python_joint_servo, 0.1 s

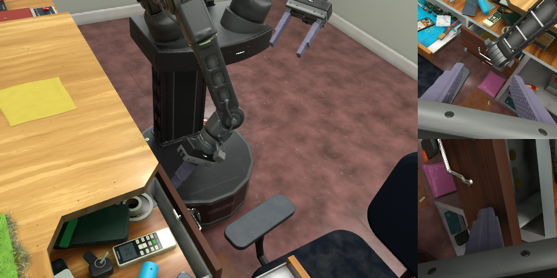R joints 2 58 -2 103 -81 56 68, 481 -326 715, 0 -61 -79, 0 -79 61, 0. L joints -6 -3 2 133 46 34 84, 446 13 1070, 33 -71 -62, -91 -42 0, 70. Torso joints 550. Camera 1132 -641 1578, -61 39 -68, 48 88 7
right.servo_j([0.034, 1.016, -0.043, 1.803, -1.407, 0.986, 1.187])
right.gripper.move(0.000)
left.servo_j([-0.113, -0.060, 0.039, 2.313, 0.811, 0.594, 1.469])
left.gripper.move(0.070)
torso.move(0.550)

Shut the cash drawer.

right.servo_j([0.080, 0.989, -0.087, 1.806, -1.441, 0.941, 1.153])
left.servo_j([-0.113, -0.060, 0.039, 2.313, 0.810, 0.594, 1.471])
